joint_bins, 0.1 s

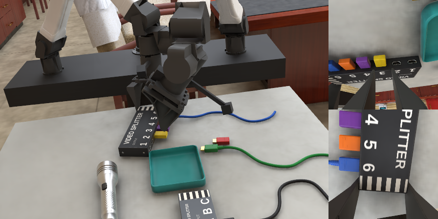R joints 60 35 99 44 100 -109, 329 25 20, 18 -4 -98, -20 -98 1, 70. L joints 21 41 81 49 52 -77, 461 68 47, -11 -62 -78, 98 -19 1, 27. Camera 1270 110 513, -88 -5 -47, 1 99 -11

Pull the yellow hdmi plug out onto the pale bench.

128 128 128 128 128 128 203 128 130 128 128 128 128 92
